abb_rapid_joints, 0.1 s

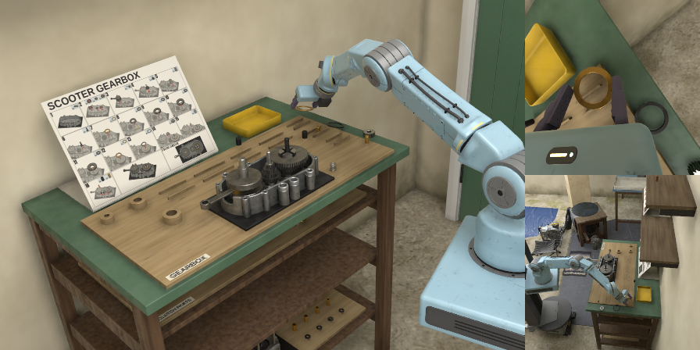R joints 24 65 -21 55 37 28 156, 746 -429 60, 57 -32 -75, -64 -75 -17, 61. Torso joints 489. Camera -102 1148 847, 48 -72 -50, -85 -52 -8
MoveAbsJ [23.9,64.9,-21.0,55.5,36.9,28.2,156.3], vmax, fine, tool0;
g_MoveTo 60.5;
Set_torso [489.1];

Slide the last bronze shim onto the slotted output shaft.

MoveAbsJ [25.9,55.8,-10.4,70.4,40.6,17.5,144.9], vmax, fine, tool0;
g_MoveTo 52.0;
